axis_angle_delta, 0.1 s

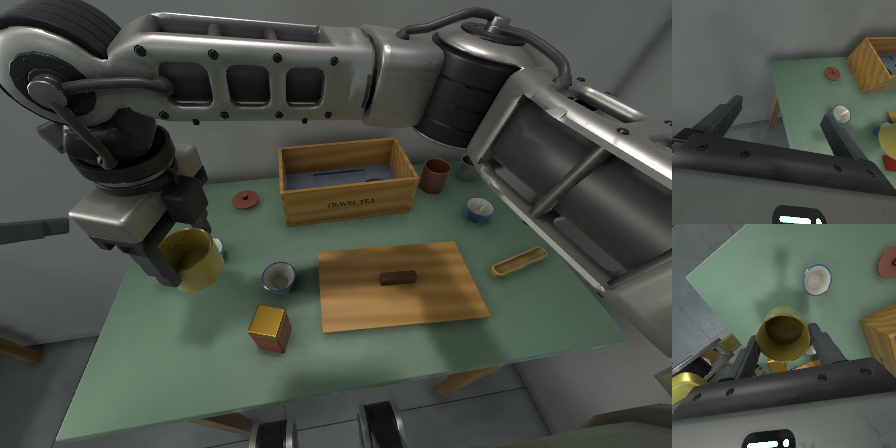R 334 143 149, 3 8 -100, 95 -30 0, 67. L 411 365 160, 71 -29 -64, -37 -93 0, 110. Base. Head -9 49. Camera 117 -11 417, 65 -10 -75, -15 -99 0

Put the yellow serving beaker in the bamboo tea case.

right position: 2.9 -4.3 0.4; rotation: 0.01 0.00 -1.00 3.8; gripper: 5.9
left position: 0.0 0.0 0.0
base: 0.0 0.0 0.0
